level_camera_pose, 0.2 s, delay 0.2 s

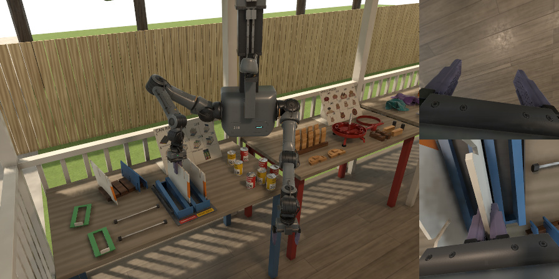R -209 910 1455, -3 100 -6, -87 -5 -50, 10. L 318 1096 1102, 0 100 0, 100 0 -2, 94. Base. Camera 1872, -2 44 90, 100 4 0
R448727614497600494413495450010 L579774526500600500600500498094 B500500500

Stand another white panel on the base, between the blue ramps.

R446728613502600496413500450000
